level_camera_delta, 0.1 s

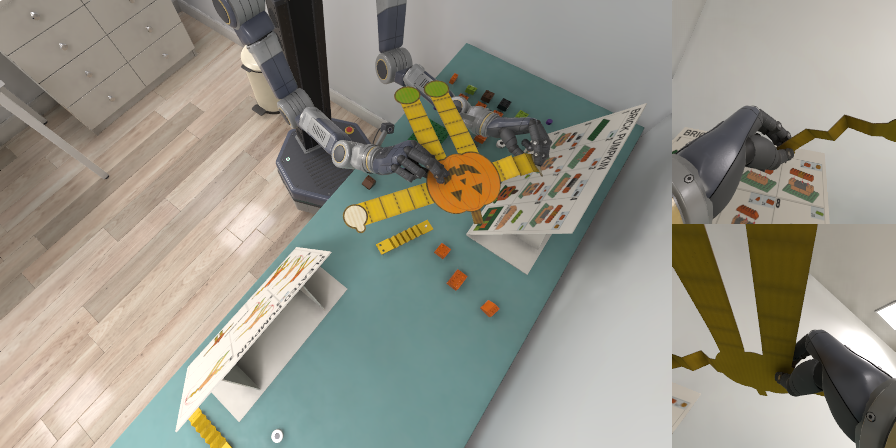R 184 584 337, 80 7 -60, 4 -100 -7, 0, tips 15 40 124, 24 50 126, 6 50 125, -10 41 59, -20 38 54. L 418 648 407, 29 16 -94, -65 76 -7, 0, tips 15 -39 125, 24 -54 126, 6 -53 126, -10 -40 66, -21 -39 59. Base. Camera 920, -4 93 38, 100 4 0

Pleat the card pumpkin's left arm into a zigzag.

R500500500t504531484i495484492m499485491r500500500l501500500 L491496497501500499500t502482492i498509496m500507495r500500498l500499498 B500500500
